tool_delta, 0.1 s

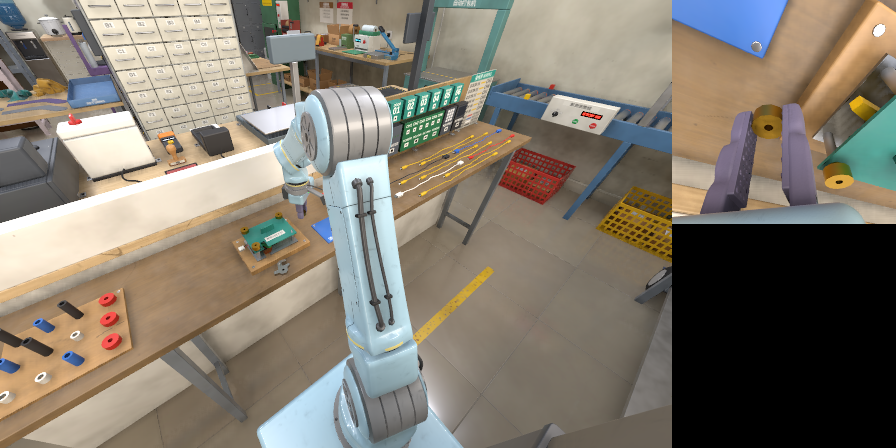R -104 482 574, 0 100 0, -25 0 -97, 19. Base. Camera 541, 0 67 74, 100 0 0

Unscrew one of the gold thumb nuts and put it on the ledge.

R500473525501500500481 B500500500
